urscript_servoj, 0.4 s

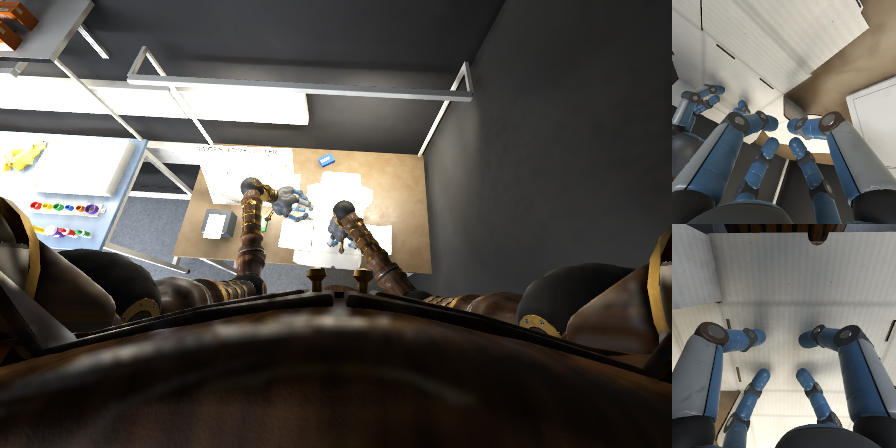R joints -11 0 -20 79 -1 -80 -11, 449 -21 18, -1 -2 -100, 75 66 -2, 69, tips 0 -48 178, 42 0 176, 0 40 176, -43 -1 176. L joints -7 3 19 77 38 -85 -113, 554 155 88, 7 -62 -78, 13 78 -61, 25, tips 0 20 176, 24 0 179, 0 -24 179, -24 0 179. Torso joints 692. Base. Head 2 69. Camera 86 5 1111, 36 1 -93, 3 -100 0
servoj([-0.1894, -0.0083, -0.3473, 1.3810, -0.0108, -1.3933, -0.1878]) # right
rq_move(165) # right
set_thumb([0.000, -0.048, 0.178]) # right
set_index([0.042, 0.000, 0.176]) # right
set_middle([0.000, 0.040, 0.176]) # right
set_ring([-0.043, -0.001, 0.176]) # right
servoj([-0.1251, 0.0531, 0.3370, 1.3371, 0.6550, -1.4849, -1.9737]) # left
rq_move(223) # left
set_thumb([0.000, 0.020, 0.176]) # left
set_index([0.024, 0.000, 0.179]) # left
set_middle([0.000, -0.024, 0.179]) # left
set_ring([-0.024, 0.000, 0.179]) # left
set_torso([0.692])
set_base([0.000, 0.000, 0.0000])
set_head([0.0282, 1.1985])

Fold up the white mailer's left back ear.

servoj([-0.1871, -0.0165, -0.3449, 1.3655, -0.0078, -1.3499, -0.1949]) # right
rq_move(154) # right
set_thumb([0.000, -0.048, 0.179]) # right
set_index([0.047, 0.000, 0.178]) # right
set_middle([0.000, 0.048, 0.178]) # right
set_ring([-0.048, 0.000, 0.178]) # right
servoj([-0.1613, 0.0903, 0.3054, 1.2752, 0.6914, -1.5075, -1.8825]) # left
rq_move(218) # left
set_thumb([0.000, 0.024, 0.179]) # left
set_ring([-0.025, 0.000, 0.179]) # left
set_torso([0.691])
set_base([0.000, 0.000, -0.0001])
set_head([0.0256, 1.1979])
